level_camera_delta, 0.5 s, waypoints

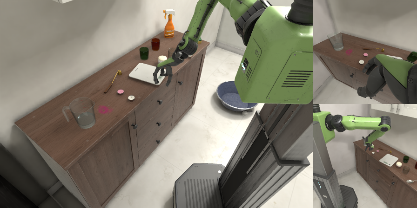R 44 665 808, -9 90 -43, -83 17 53, 47, tips 15 17 124, 23 78 125, 6 80 125, -10 40 65. Camera 1625, 1 71 70, 100 -2 0

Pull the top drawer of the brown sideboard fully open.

R547576562470564504504t499497500i500502500m500501500r500500501
